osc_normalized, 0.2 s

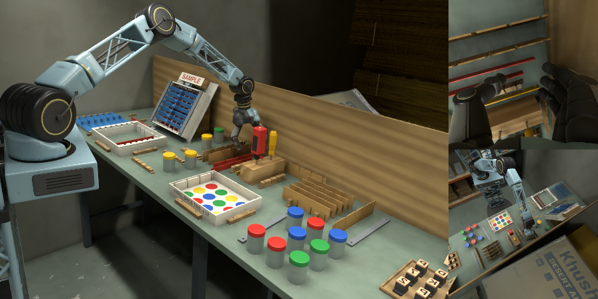R 904 288 84, 21 -2 -98, 97 -7 21, 70, tips 0 -47 176, 30 45 178, 0 46 178, -30 45 178. Base. Camera 17 -1020 672, 47 80 -37, 87 -48 6

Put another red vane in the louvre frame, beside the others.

[0.002, 0.002, -0.030, 0.000, 0.000, 0.000, 0.08, 0.000, 0.000, 0.000, 0.000, 0.000, 0.000, 0.000, 0.000, 0.000, 0.000, 0.000, 0.000, 0.000, 0.000, 0.000]
